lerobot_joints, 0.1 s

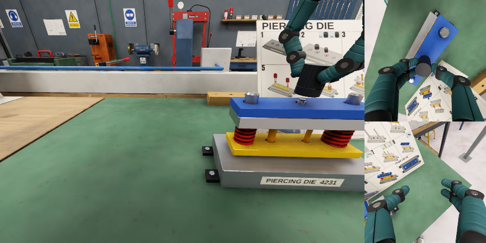R joints 124 71 -109 118 -120 51 -8, 575 -174 1073, 72 9 -69, 12 -99 0, 65, tips 0 -42 145, 12 40 147, -12 40 147. L joints 111 53 -84 99 -74 85 141, 461 99 1026, 0 1 -100, 29 96 1, 22, tips 0 18 146, 12 -21 147, -12 -21 147. Torso joints 470. Base. Head 46 26. Camera 172 66 1052, 63 65 -44, 72 -70 0
{"right_j1.pos": 124.4, "right_j2.pos": 70.8, "right_j3.pos": -108.7, "right_j4.pos": 117.8, "right_j5.pos": -120.1, "right_j6.pos": 51.3, "right_j7.pos": -8.0, "right_grip.pos": 51, "right_thumb_x.pos": 0.0, "right_thumb_y.pos": -41.6, "right_thumb_z.pos": 145.4, "right_index_x.pos": 11.5, "right_index_y.pos": 40.4, "right_index_z.pos": 146.6, "right_middle_x.pos": -11.5, "right_middle_y.pos": 40.4, "right_middle_z.pos": 146.7, "left_j1.pos": 111.2, "left_j2.pos": 53.2, "left_j3.pos": -84.3, "left_j4.pos": 99.2, "left_j5.pos": -73.9, "left_j6.pos": 84.8, "left_j7.pos": 141.3, "left_grip.pos": 18, "left_thumb_x.pos": 0.0, "left_thumb_y.pos": 18.4, "left_thumb_z.pos": 145.6, "left_index_x.pos": 11.5, "left_index_y.pos": -20.7, "left_index_z.pos": 146.6, "left_middle_x.pos": -11.5, "left_middle_y.pos": -21.1, "left_middle_z.pos": 147.2, "t1.pos": 469.9, "forward.pos": 0.0, "left.pos": 0.0, "turn_left.pos": 0.0, "pan.pos": 45.8, "tilt.pos": 25.8}

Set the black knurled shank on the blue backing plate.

{"right_j1.pos": 124.4, "right_j2.pos": 70.8, "right_j3.pos": -108.7, "right_j4.pos": 117.8, "right_j5.pos": -120.1, "right_j6.pos": 51.3, "right_j7.pos": -7.9, "right_grip.pos": 52, "right_thumb_x.pos": 0.0, "right_thumb_y.pos": -41.8, "right_thumb_z.pos": 145.4, "right_index_x.pos": 11.5, "right_index_y.pos": 40.5, "right_index_z.pos": 146.6, "right_middle_x.pos": -11.5, "right_middle_y.pos": 41.4, "right_middle_z.pos": 146.7, "left_j1.pos": 111.0, "left_j2.pos": 53.5, "left_j3.pos": -84.3, "left_j4.pos": 99.5, "left_j5.pos": -74.0, "left_j6.pos": 84.7, "left_j7.pos": 141.2, "left_grip.pos": 6, "left_thumb_x.pos": 0.0, "left_thumb_y.pos": 3.4, "left_thumb_z.pos": 139.7, "left_index_x.pos": 11.5, "left_index_y.pos": -10.2, "left_index_z.pos": 143.3, "left_middle_x.pos": -11.5, "left_middle_y.pos": -7.6, "left_middle_z.pos": 143.0, "t1.pos": 470.0, "forward.pos": 0.1, "left.pos": -0.1, "turn_left.pos": 0.0, "pan.pos": 45.7, "tilt.pos": 25.8}
